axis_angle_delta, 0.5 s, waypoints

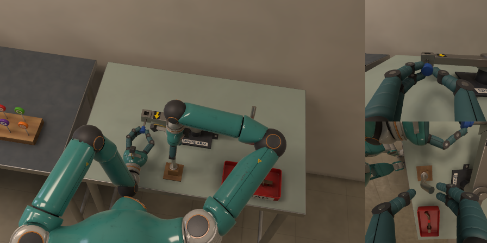R 377 -183 178, -1 0 -100, 97 -24 -1, 41, tips 0 -30 145, 12 28 146, -12 28 147. L 508 -65 80, 97 -23 -1, -23 -97 0, 12, tips 0 19 145, 12 -12 146, -12 -8 146. Base. Camera -307 -121 1454, 53 -6 -85, -8 -100 3

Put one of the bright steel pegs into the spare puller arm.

right position: -0.7 0.3 -4.5; rotation: 0.14 -0.78 0.60 0.9; gripper: 2.5; thumb: 0.0 0.7 0.0; index: 0.0 -0.9 0.0; middle: 0.0 -0.9 0.0
left position: 0.0 0.0 0.0; gripper: 0.0; thumb: 0.0 -2.4 -1.1; index: 0.0 2.2 -1.1; middle: 0.0 1.7 -0.9
base: 0.0 0.0 0.0
